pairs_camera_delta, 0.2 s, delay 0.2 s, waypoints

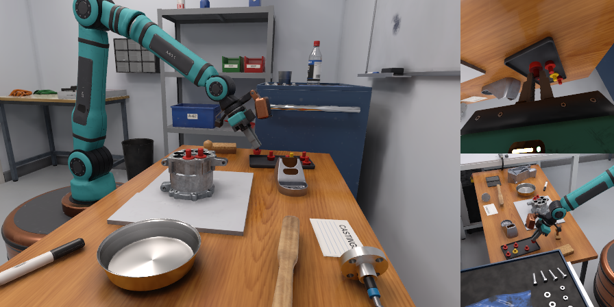R 89 -32 951, 54 84 5, 31 -25 92, 11. Camera 287, 1 -96 -27

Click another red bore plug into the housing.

position x=-37 y=-66 z=-92 rotation rx=+0.0 ry=-0.5 rz=-0.3 grip=-11
